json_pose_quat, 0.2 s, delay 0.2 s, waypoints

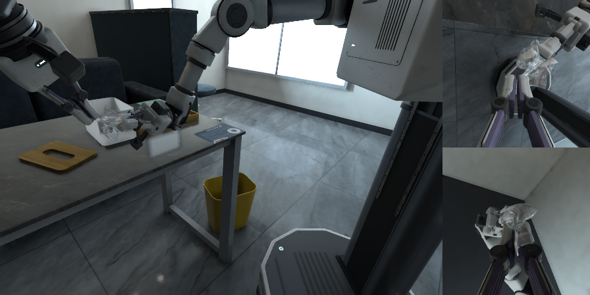R 667 87 917, 30 92 25, -72 39 -57, 2. L 694 169 963, -18 -49 -85, -56 -66 50, 2. Camera 479 547 1096, -3 -89 -45, -100 2 4
{"right": {"position": [0.667, 0.087, 0.917], "rotation": [0.753, -0.496, 0.359, 0.241], "gripper": 0.002}, "left": {"position": [0.694, 0.169, 0.963], "rotation": [0.273, 0.912, -0.307, -0.005], "gripper": 0.002}}

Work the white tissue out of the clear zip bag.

{"right": {"position": [0.664, 0.079, 0.914], "rotation": [0.752, -0.495, 0.360, 0.245], "gripper": 0.001}, "left": {"position": [0.694, 0.165, 0.964], "rotation": [0.265, 0.914, -0.307, -0.002], "gripper": 0.000}}
